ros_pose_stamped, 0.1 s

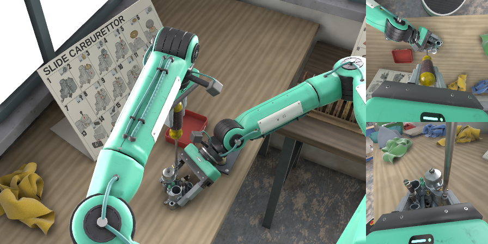R 561 -60 20, 26 85 -47, 96 -29 -1, 75. L 584 -102 261, 4 0 -100, 2 100 0, 31. Base. Camera 139 433 1053, 40 -51 -76, -79 -61 -1
right_pose: {position: {x: 0.5608, y: -0.0596, z: 0.0203}, orientation: {x: -0.691, y: -0.506, z: -0.413, w: 0.310}}
right_gripper: {position: 0.0749}
left_pose: {position: {x: 0.5836, y: -0.1020, z: 0.2610}, orientation: {x: 0.012, y: 1.000, z: 0.002, w: 0.021}}
left_gripper: {position: 0.0307}
base: {forward: 0.0000, left: 0.0000, turn_left: 0.000}

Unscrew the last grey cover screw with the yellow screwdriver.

right_pose: {position: {x: 0.5608, y: -0.0595, z: 0.0203}, orientation: {x: -0.690, y: -0.507, z: -0.415, w: 0.309}}
right_gripper: {position: 0.0654}
left_pose: {position: {x: 0.5835, y: -0.1027, z: 0.2600}, orientation: {x: 0.237, y: 0.971, z: -0.003, w: 0.021}}
left_gripper: {position: 0.0000}
base: {forward: -0.0001, left: 0.0002, turn_left: 0.000}
